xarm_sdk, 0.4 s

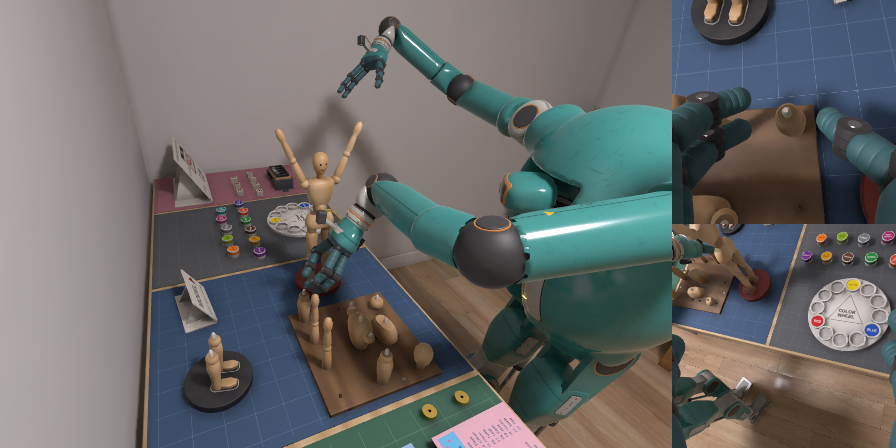R 442 -500 419, 43 61 -67, 61 -74 -28, 126, tips 0 -75 146, 12 74 147, -12 74 147. L 584 39 121, 62 29 -73, 26 -95 -17, 42, tips 0 30 145, 12 -29 146, -12 -29 147. Base. Camera 580 623 584, -6 -87 -49, -100 5 4
right.set_servo_cartesian([442.4, -500.3, 418.9, -157.2, -43.8, 23.5])
right.set_gripper_position(850)
right.move_thumb(0.0, -74.9, 145.6)
right.move_index(11.5, 73.6, 146.7)
right.move_middle(-11.5, 73.6, 146.7)
left.set_servo_cartesian([584.5, 39.1, 121.3, -167.2, -41.5, 6.5])
left.set_gripper_position(283)
left.move_thumb(0.0, 30.2, 145.4)
left.move_index(11.5, -28.8, 146.3)
left.move_middle(-11.5, -29.1, 146.8)
base.move(0.0, 0.0, 0.0)

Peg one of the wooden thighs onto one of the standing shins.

right.set_servo_cartesian([442.4, -500.2, 418.8, -157.2, -43.8, 23.5])
left.set_servo_cartesian([592.3, 41.6, 87.2, -167.1, -41.4, 6.4])
left.set_gripper_position(282)
left.move_thumb(0.0, 30.0, 145.2)
left.move_index(11.5, -28.9, 146.3)
left.move_middle(-11.5, -30.0, 146.7)
